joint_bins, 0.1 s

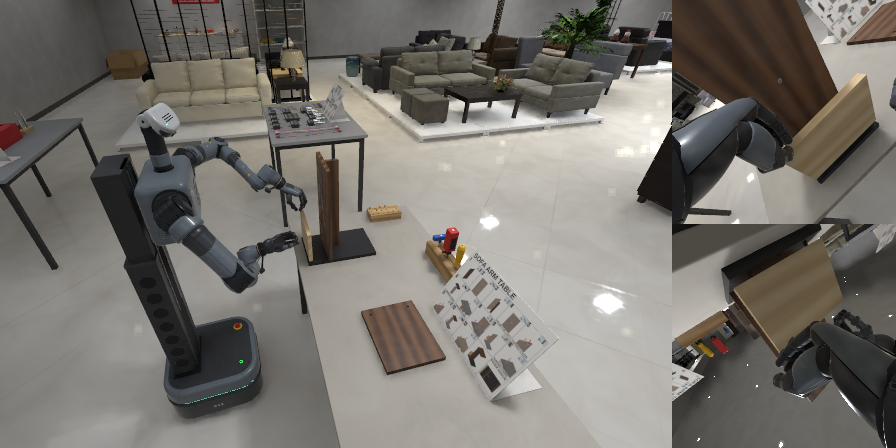R joints 34 32 -94 90 -68 -93 16, 485 -67 888, 73 -59 35, 65 76 -7, 10, tips 17 34 123, 25 60 124, 6 60 125, -14 61 121. L joints 47 74 -67 128 30 -52 67, 549 141 936, 11 -4 -99, -95 30 -12, 4, tips 18 -39 121, 24 -58 123, 6 -60 124, -14 -61 121. Torso joints 660. Base. Camera 308 -1284 1799, 24 80 -56, 95 -30 -1

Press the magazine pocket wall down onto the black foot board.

126 126 134 133 135 129 131 26 128 128 128 128 128 128 128 128 128 128 128 128 128 128 128 128 128 128 128 0 127 132 129 128 126 129 128 127 129 128 128 128 128 128 128 128
